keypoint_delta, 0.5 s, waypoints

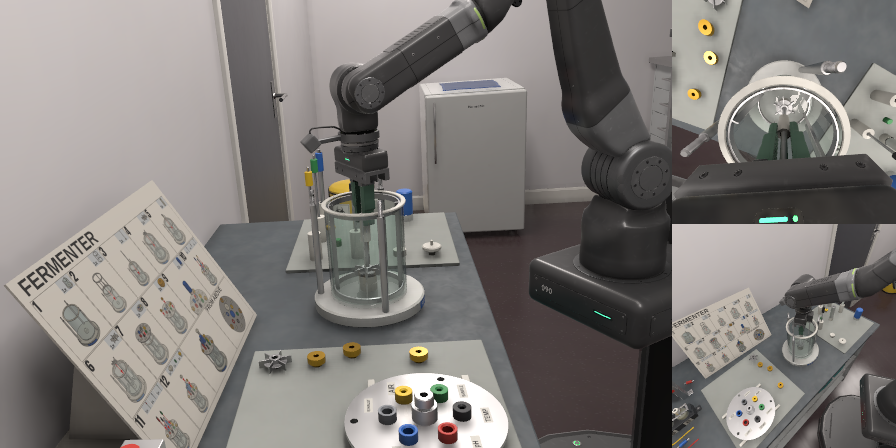R 23 344 1033, 1 100 0, -45 1 89, 16. Base. Camera 512, -3 32 95, 100 8 0

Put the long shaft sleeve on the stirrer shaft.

R501506500507500482489500518 B500500500
